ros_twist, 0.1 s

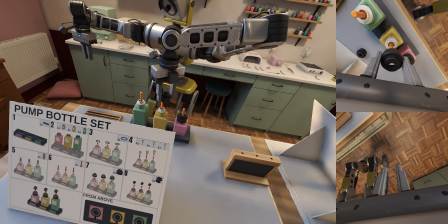R 300 -361 223, 0 0 -100, -1 -100 0, 18. L 384 139 218, 0 1 -100, -83 56 0, 43. Base. Camera 837 343 533, -73 -30 -62, -45 88 11

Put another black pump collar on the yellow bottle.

right_twist: {linear: {x: 0.000, y: 0.000, z: 0.000}, angular: {x: 0.00, y: 0.00, z: 0.00}}
right_gripper: {position: 0.018}
left_twist: {linear: {x: -0.005, y: -0.016, z: -0.078}, angular: {x: 0.01, y: -0.03, z: 0.04}}
left_gripper: {position: 0.037}
cmd_vel: {linear: {x: 0.000, y: 0.000}, angular: {z: 0.00}}
